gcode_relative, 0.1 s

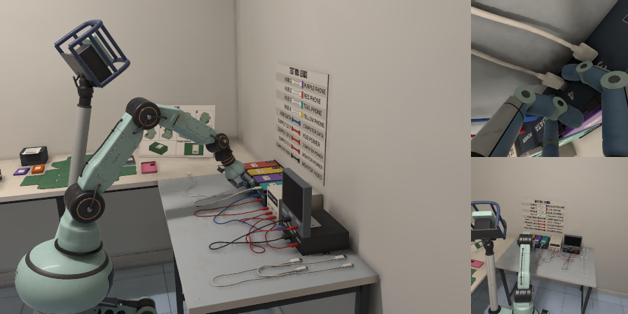R 614 164 23, 49 -1 -87, 87 6 49, 41, tips 0 29 102, 23 12 143, -26 18 145. Base. Camera 170 -1495 710, 22 93 -30, 97 -24 -2

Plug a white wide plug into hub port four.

G91 G1 X-5.5 Y0.6 Z-2.3 A0.6 B1.2 C-0.5 S41.0
M100 (middle) 1.6 -3.6 0.5
